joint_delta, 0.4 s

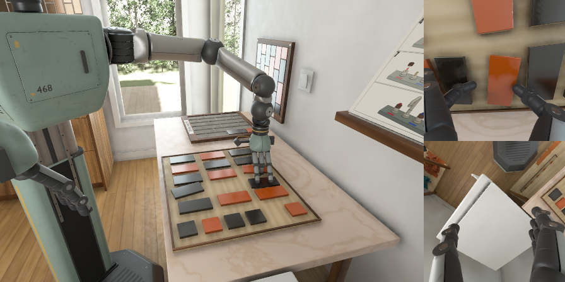R joints -36 134 44 117 -72 30 61, 469 -290 290, 0 0 -100, 0 100 0, 126, tips 0 -75 145, 23 74 147, 0 74 147, -23 74 147. L joints 83 58 -102 84 -69 -1 59, 543 407 24, 3 -4 -100, -54 84 -5, 62, tips 0 41 137, 23 -102 130, 0 -39 139, -23 -103 129. Torso joints 792. Base. Camera 782 -355 520, -45 78 -44, 87 50 0

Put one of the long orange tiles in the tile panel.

R501500500501500500500500 L505504500500486502501470t500485496i500506505m500520494r500506505 B500500500
